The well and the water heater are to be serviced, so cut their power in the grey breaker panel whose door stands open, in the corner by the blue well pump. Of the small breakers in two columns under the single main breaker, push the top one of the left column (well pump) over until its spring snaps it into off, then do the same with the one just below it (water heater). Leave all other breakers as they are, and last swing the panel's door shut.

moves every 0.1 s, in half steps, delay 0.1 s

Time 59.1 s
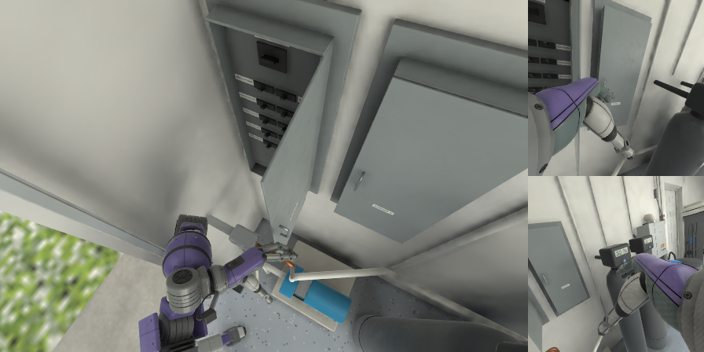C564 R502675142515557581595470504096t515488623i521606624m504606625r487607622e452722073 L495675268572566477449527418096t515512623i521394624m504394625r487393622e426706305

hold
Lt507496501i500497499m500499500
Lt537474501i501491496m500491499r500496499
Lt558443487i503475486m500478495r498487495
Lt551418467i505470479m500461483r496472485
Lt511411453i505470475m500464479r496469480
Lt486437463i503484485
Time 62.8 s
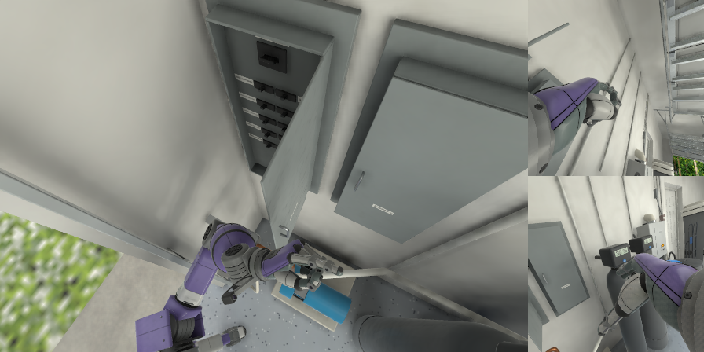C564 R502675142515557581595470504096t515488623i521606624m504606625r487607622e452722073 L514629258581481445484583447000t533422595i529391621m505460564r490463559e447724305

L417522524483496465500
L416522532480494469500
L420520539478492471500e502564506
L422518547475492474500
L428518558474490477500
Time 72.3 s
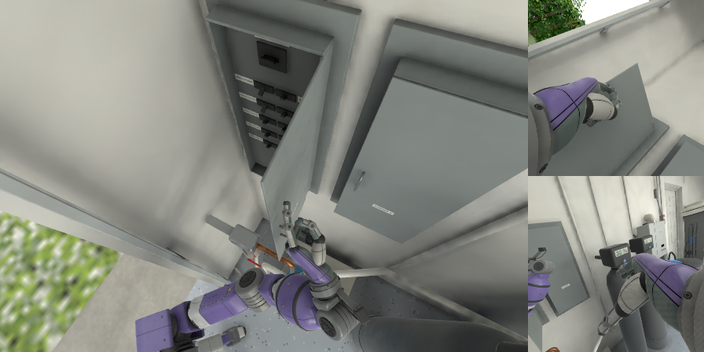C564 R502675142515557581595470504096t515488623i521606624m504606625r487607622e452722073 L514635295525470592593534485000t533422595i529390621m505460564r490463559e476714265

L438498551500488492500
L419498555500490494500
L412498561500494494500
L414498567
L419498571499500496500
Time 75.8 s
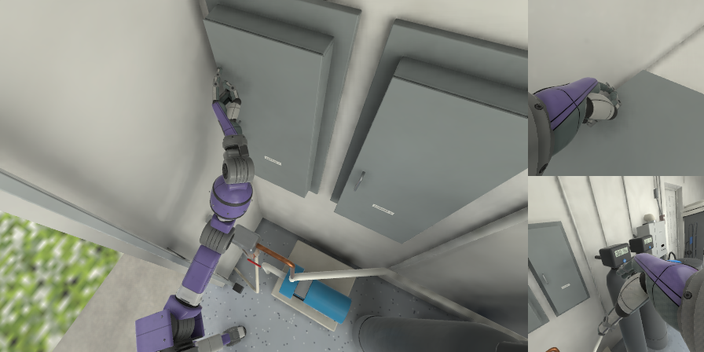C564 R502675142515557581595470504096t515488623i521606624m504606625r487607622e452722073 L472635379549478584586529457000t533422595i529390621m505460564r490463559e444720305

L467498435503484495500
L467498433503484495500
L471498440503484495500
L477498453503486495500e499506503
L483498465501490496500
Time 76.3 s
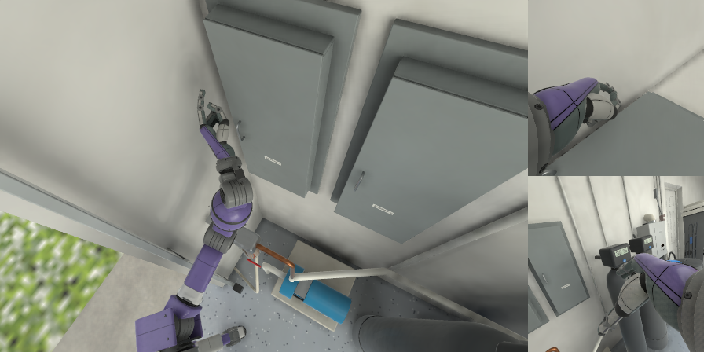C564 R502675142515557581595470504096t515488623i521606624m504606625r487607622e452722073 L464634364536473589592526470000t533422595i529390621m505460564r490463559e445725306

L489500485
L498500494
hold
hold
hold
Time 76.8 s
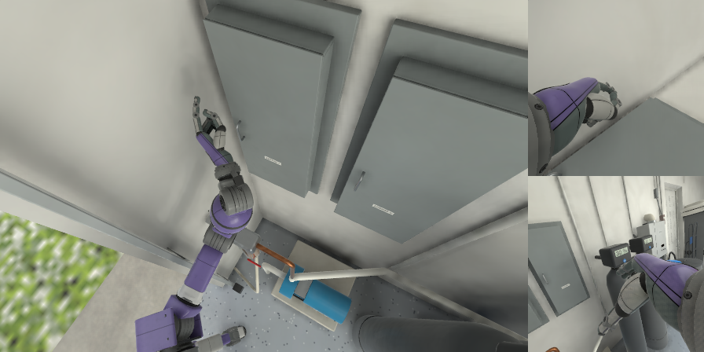C564 R502675142515557581595470504096t515488623i521606624m504606625r487607622e452722073 L463634361534473590593525472000t533422595i529390621m505460564r490463559e445725306

hold
hold
hold
hold
hold
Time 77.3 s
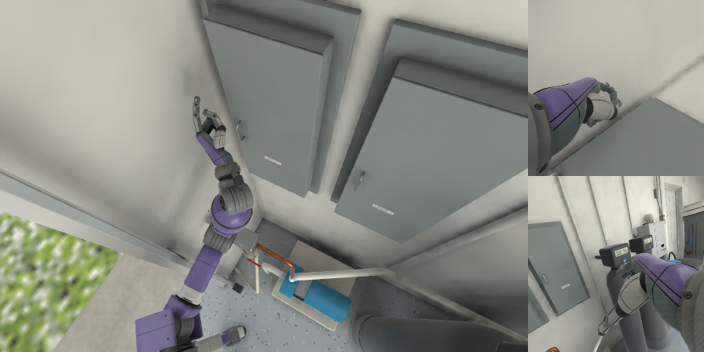C564 R502675142515557581595470504096t515488623i521606624m504606625r487607622e452722073 L463634361534473590593525472000t533422595i529390621m505460564r490463559e445725306

done
